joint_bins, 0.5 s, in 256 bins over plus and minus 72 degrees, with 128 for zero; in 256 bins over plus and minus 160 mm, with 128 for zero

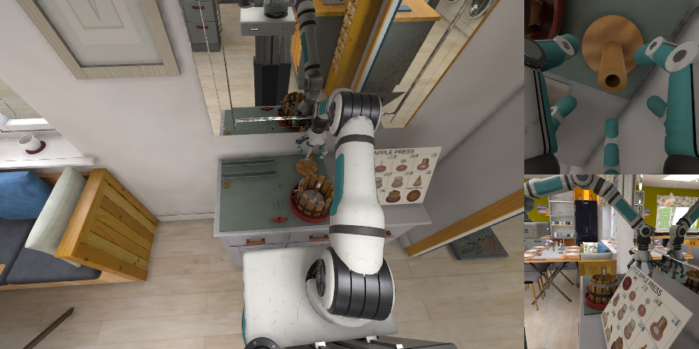R joints 12 65 70 0 46 19, 701 -132 159, -1 0 -100, 86 -52 -1, 94, tips 0 -61 147, 47 -15 147, 30 41 147, -31 43 147, -48 -16 147. Torso joints 929. Base. Camera 16 180 1017, 55 -5 -83, -9 -100 0

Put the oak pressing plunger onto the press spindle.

128 128 128 128 128 128 101 128 141 128 122 130 128 123 121 128 133 121 128 135 131 128 128 128 128 128
